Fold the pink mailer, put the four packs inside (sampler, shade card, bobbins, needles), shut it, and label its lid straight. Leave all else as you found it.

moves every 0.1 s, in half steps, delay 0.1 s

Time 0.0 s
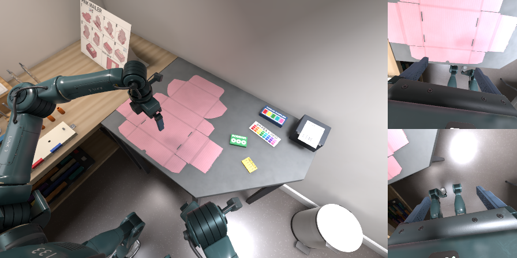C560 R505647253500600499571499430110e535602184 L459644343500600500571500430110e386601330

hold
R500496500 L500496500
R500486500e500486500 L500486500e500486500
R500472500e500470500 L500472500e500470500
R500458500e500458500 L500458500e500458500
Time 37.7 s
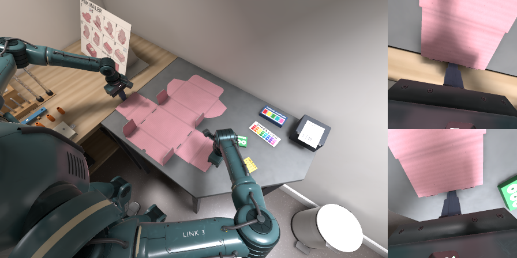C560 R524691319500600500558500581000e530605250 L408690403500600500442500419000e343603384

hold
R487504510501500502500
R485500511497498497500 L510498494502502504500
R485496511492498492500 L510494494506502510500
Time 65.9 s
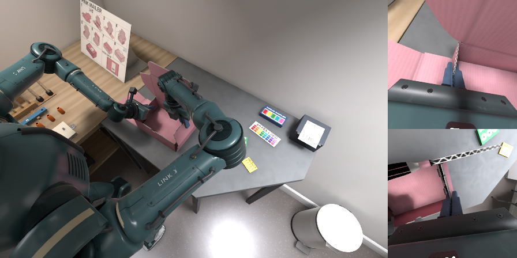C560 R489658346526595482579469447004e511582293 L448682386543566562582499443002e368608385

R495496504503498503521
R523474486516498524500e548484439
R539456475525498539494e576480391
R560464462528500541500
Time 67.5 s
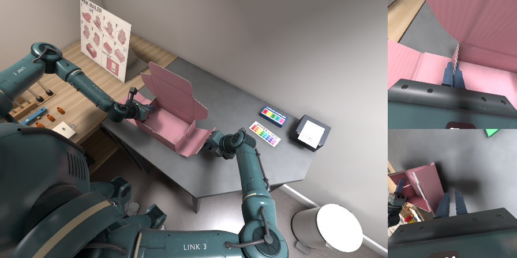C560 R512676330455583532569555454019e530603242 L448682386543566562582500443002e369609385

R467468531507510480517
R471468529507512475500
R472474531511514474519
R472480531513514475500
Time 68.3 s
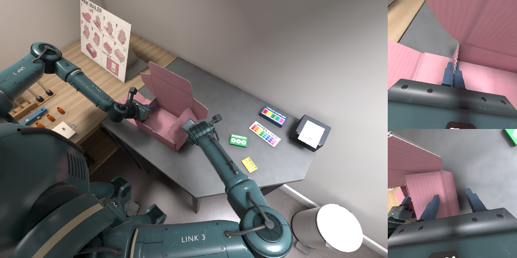C560 R497667344493585552577538449063e531596250 L448682386543566562582499443002e369609385

R469516535518510482500e491530541
R472518531511506480500e489524548
R474520526501504480496
R482520518492502480500
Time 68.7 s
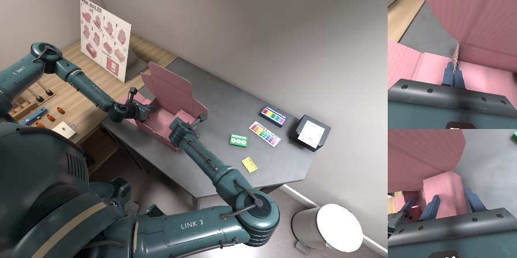C560 R490670349508580560580531448062e529601259 L448682386543566562583500444002e369608384

R489518511488502481500
R498512505
R502508504496500495500
hold
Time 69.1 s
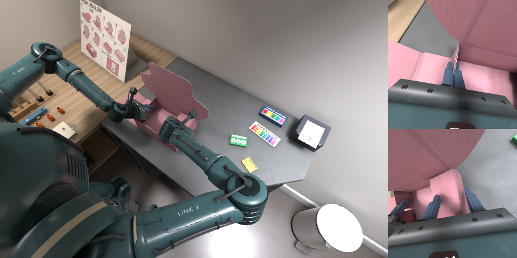C560 R488671351515582556581522446058e527602266 L448682386543566562583500444002e369608384

hold
hold
hold
R500506504494500492500
R496510506489500483500
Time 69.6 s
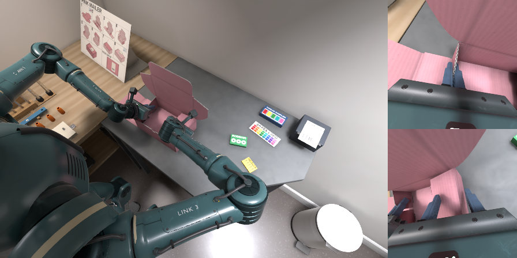C560 R488672351517582554582519446058e526601267 L448682386543566562583500444002e369608384

R496516506486500482500
R497524503487500484497
R499530503488500486500
R501534502488500488500
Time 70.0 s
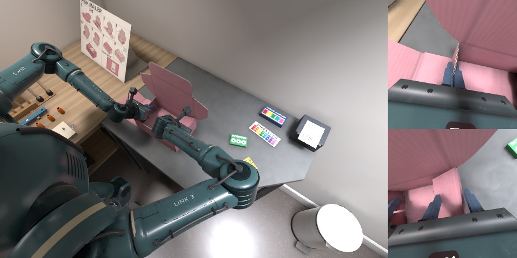C560 R488674351527583548584505445055e523602275 L448682386543566562583500444002e369608384

R503540501e486512523
R504542500497500497489
R507538497
R508530494498502501485
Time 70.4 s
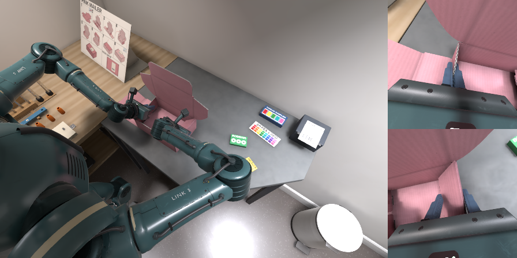C560 R488680351530584546584500445045e521604278 L448682386543566562583500444002e369608384

R513524495
R511520495498500501490
R513516495500500500490
R515516494499500498490
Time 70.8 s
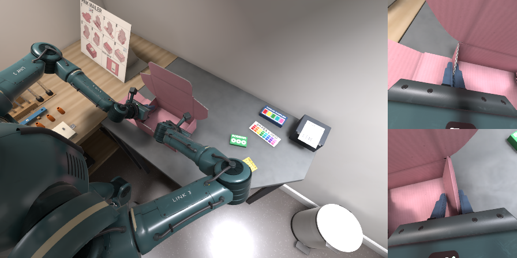C560 R490684350530584546583501445027e522606276 L448682386543566562583500444002e369608384

R515514494497500499490
R514514492497500499490
R511514495498500501490
R507514497498500501491
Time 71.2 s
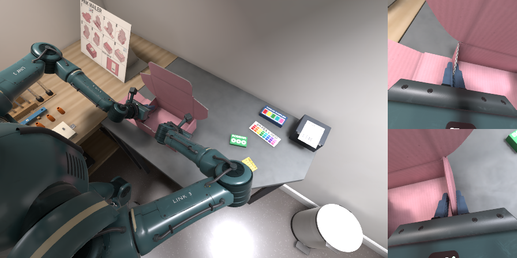C560 R491684349530584546583501445016e522606275 L448682386543566562583500444002e369608384

hold
R508516499
R507522497
R506530498499500498495
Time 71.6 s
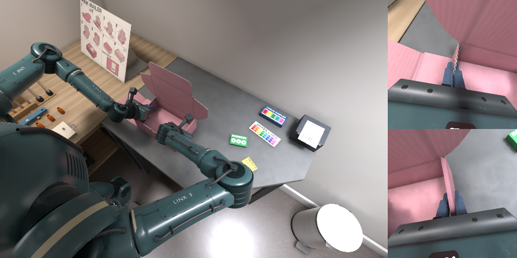C560 R491684349529584546583501445013e522606274 L448682386543566562583500444002e369608384

R506540500
R506546500
R504548498e495516504
R504546500498498501494
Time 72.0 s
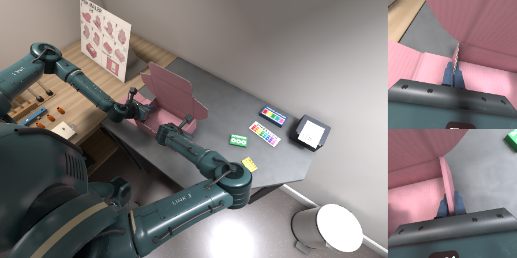C560 R491685349531583546583500444011e522607274 L448682386543566562583500444002e369608384

R504544500498498501494
R503544501500498500495
hold
hold
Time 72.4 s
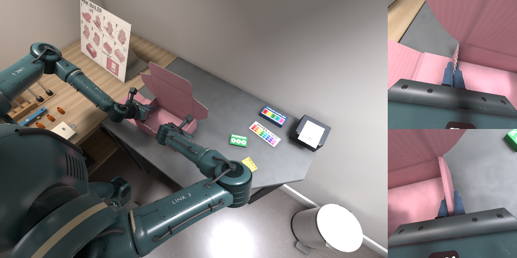C560 R492685349531584545583500444008e522606275 L448682386543566562583500444002e369609384

hold
hold
R503532501
R503520501
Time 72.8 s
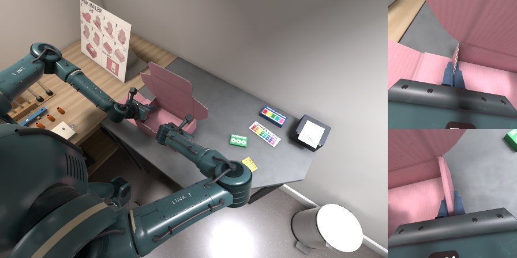C560 R492685349531584545583500444008e522606275 L448682386543566562583500444002e369609384

R501508502
R501498502
R501500502
R501504502
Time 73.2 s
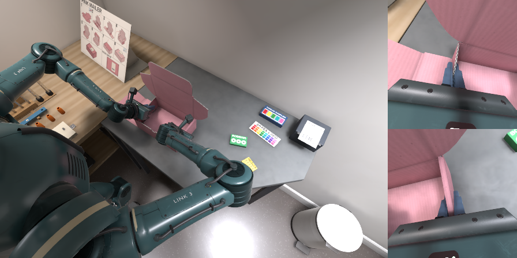C560 R492685349531584545583500444008e522606275 L448682386543566562583499444002e369609385

R501512502
R501514502500498500508
hold
R503516501500498500510
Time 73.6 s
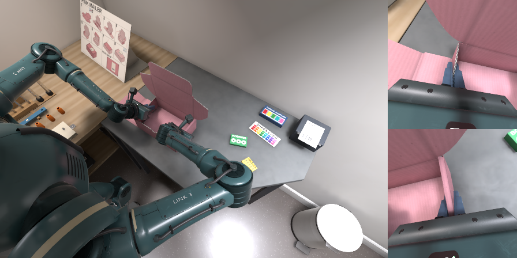C560 R491685349530584545583500444009e522607275 L448682386543566562583500444002e369609384

R503516501502498499504
hold
R503522501
R503528501
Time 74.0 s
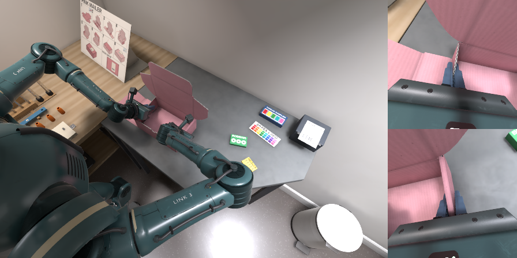C560 R491685349529584545583501445013e522606274 L448682386543566562583500444002e369609384

R504532500
R504536500501500497487
hold
hold
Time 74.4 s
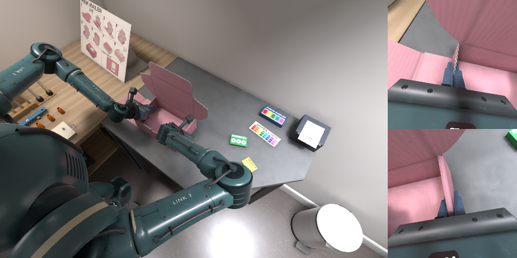C560 R491686349530585544583500444008e522607275 L448682386543566562583500444002e369609384

hold
R503524503502498499497
R503514503502498499506e498504501
R503502503e500496500
R503496503e503494497
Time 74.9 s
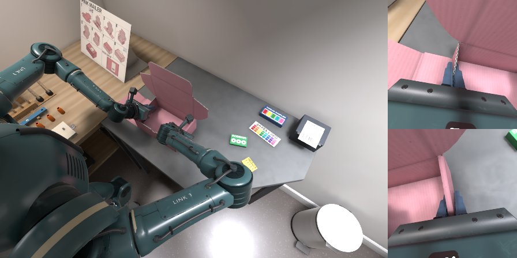C560 R491685349529585544583500445014e522606275 L448682386543566562583500444002e369608384

R503500503503500497500
R503510503
R503518501
R503522501
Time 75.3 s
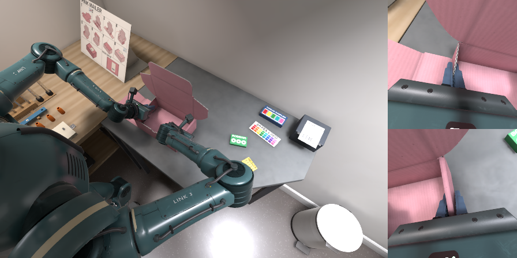C560 R491685349530584545584500445014e522606275 L448682386543566562583500444002e369608384

R503522501500500500496
hold
hold
hold
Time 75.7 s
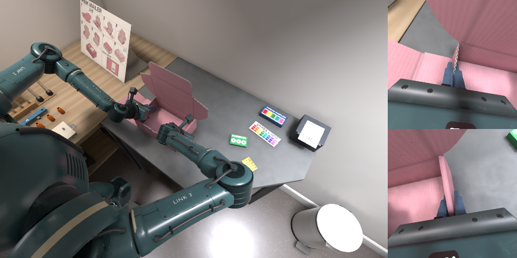C560 R491685349529585545584501445011e522606274 L448682386543566562583500444002e369608384

R505520502501500497497
hold
R503520503
hold
R503522503504500498497
hold
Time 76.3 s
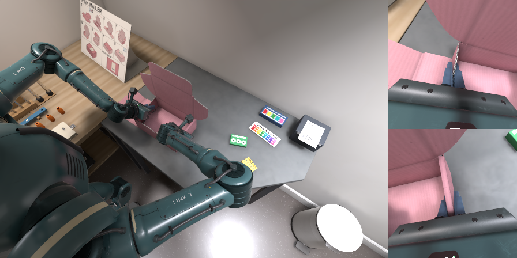C560 R491685349529585545583500445009e522606275 L448682386543566562583500444002e369608384

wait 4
R503524503504500498504
hold
hold
hold
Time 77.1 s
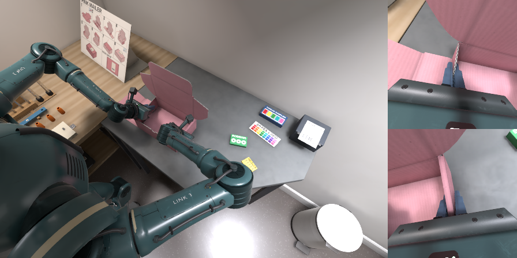C560 R491686349529585545583501445013e522606274 L448682386543566562583500444002e369608384

hold
R505526502
R505530502500500496497
R505532502
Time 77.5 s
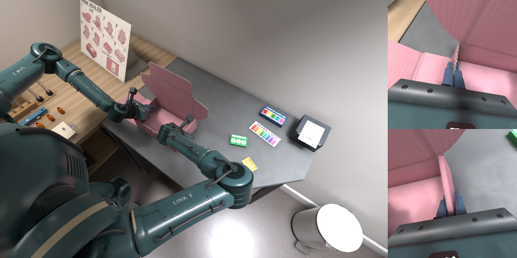C560 R491686349529585545584501445010e522607274 L448682386543566562583500444002e369608384

R505536502503500497497
R503538503503500497500
R503538503503500497495
R503538503503500497495
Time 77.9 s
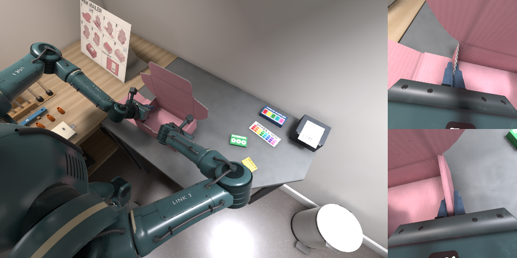C560 R491686349529585544583500445009e522607275 L448682386543566562583500444002e369608384

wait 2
R503526503
R503516503
R503504503
R502496504e501494502
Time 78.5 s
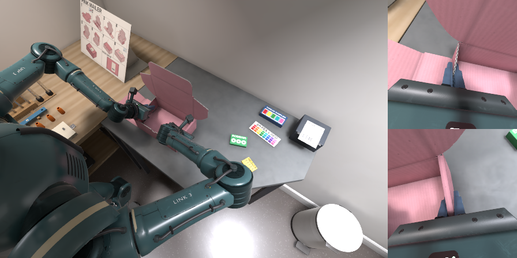C560 R491686349529585544583500445008e522607274 L448682386543566562583500444002e369609384

R500500504
R497508508
R497516508
R496520506
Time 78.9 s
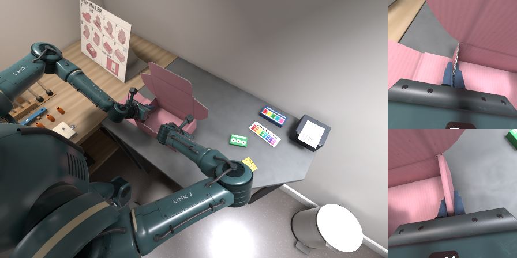C560 R491686349529585544583500445008e522606275 L448682386543566562583500444002e369609384

R498526505
R498532505
R498538505
R498542505
